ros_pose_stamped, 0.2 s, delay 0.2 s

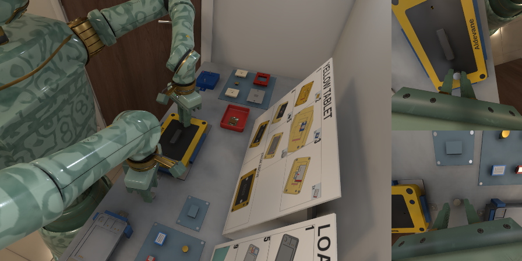R 435 -58 39, -1 0 -100, 14 -99 0, 34. L 430 205 44, -1 -2 -100, -82 58 0, 17. Camera 646 -330 565, -23 68 -70, 95 31 -1
right_pose: {position: {x: 0.4353, y: -0.0583, z: 0.0393}, orientation: {x: -0.998, y: -0.070, z: 0.004, w: 0.001}}
right_gripper: {position: 0.0339}
left_pose: {position: {x: 0.4297, y: 0.2046, z: 0.0444}, orientation: {x: 0.461, y: -0.887, z: 0.005, w: 0.010}}
left_gripper: {position: 0.0167}

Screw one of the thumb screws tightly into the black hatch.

right_pose: {position: {x: 0.4353, y: -0.0581, z: 0.0392}, orientation: {x: -0.998, y: -0.070, z: 0.004, w: 0.001}}
left_pose: {position: {x: 0.4298, y: 0.2049, z: 0.0419}, orientation: {x: 0.149, y: -0.989, z: 0.007, w: 0.011}}
left_gripper: {position: 0.0086}
